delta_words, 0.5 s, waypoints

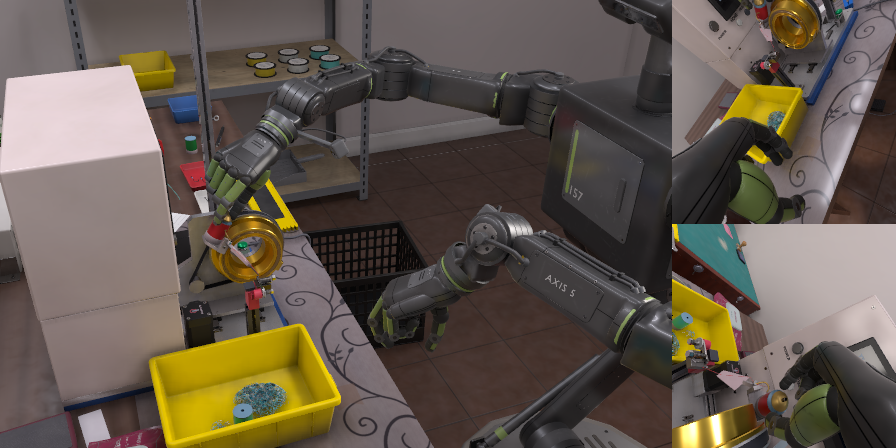R -175 580 991, -48 86 -16, -32 -34 -88, 17, tips 16 25 124, 15 71 125, 7 43 74, -10 41 66, -21 39 60. L 103 669 795, 0 100 0, 96 0 -27, 42, tips 15 -19 125, 24 -76 126, 6 -76 126, -10 -40 66, -21 -39 60. Camera 811, 0 52 86, 100 0 0

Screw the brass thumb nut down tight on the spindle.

R left 1 up 2 tipaway 20 ccw 38 tipleft 7 open 2t499498500i500500500m500501500r500500500l500500500 L left 1 away 1 close 1t500500500i500500500m500500500r500500499l500500500
